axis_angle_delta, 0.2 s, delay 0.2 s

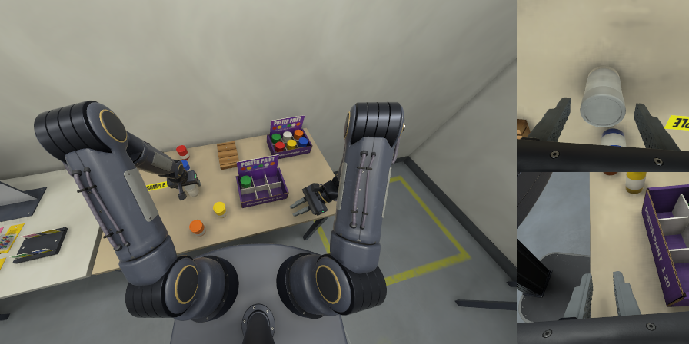R 324 -162 98, -16 73 -66, 98 22 0, 24. L 466 315 78, 25 6 -97, -22 98 0, 76. Base. Head -1 55. Camera 45 -2 787, 57 -1 -82, -2 -100 0

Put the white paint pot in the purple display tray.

right position: 0.0 0.0 0.0
left position: 0.0 0.0 0.0; rotation: -0.03 0.27 -0.96 0.2; gripper: 3.8
base: 0.0 0.0 0.0
